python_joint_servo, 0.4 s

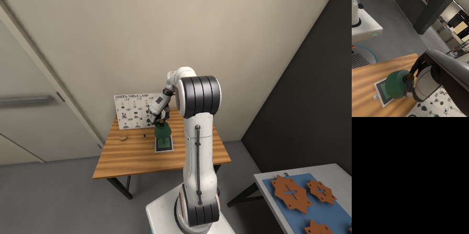R joints 21 20 94 -2 107 -163, 531 -63 243, 1 1 -100, -20 98 1, 9, tips 24 43 154, 25 86 156, 9 62 100, -14 57 89, -30 56 80. Torso joints 485. Camera 14 115 797, 64 -36 -68, -49 -87 0
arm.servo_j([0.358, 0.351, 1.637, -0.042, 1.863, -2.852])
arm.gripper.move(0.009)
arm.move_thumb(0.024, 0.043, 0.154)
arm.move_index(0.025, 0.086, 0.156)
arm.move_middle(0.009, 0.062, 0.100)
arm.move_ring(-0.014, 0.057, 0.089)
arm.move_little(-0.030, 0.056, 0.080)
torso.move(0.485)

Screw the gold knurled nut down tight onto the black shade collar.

arm.servo_j([0.407, 0.244, 1.780, 0.170, 1.615, -2.526])
arm.gripper.move(0.000)
arm.move_thumb(0.025, 0.049, 0.152)
arm.move_index(0.026, 0.079, 0.153)
arm.move_middle(0.009, 0.062, 0.093)
arm.move_ring(-0.014, 0.058, 0.082)
arm.move_little(-0.030, 0.058, 0.075)
